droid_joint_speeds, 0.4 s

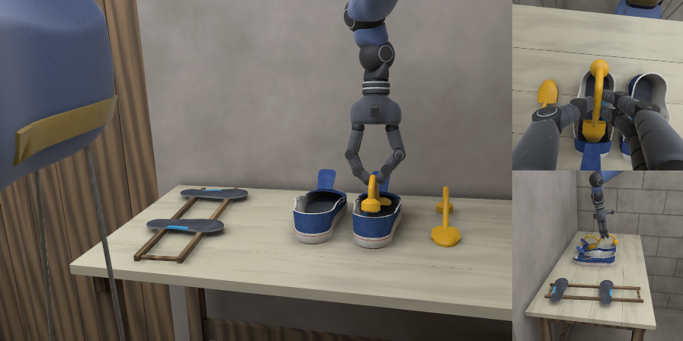R joints 92 34 -126 72 -67 20 36, 824 -381 145, -23 -1 -97, -4 100 0, 7, tips 0 -16 176, 15 14 177, -15 13 178. Torso joints 938. Base. Camera -357 -520 517, 90 32 -28, 31 -95 -6

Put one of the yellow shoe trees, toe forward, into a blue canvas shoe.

[-0.07, 0.04, 0.06, 0.01, 0.16, -0.17, 0.02, 1.00, 0.000, 0.000, 0.000, 0.000, 0.000, 0.000, 0.000, 0.000, 0.000, 0.012, 0.000, 0.000, 0.000]
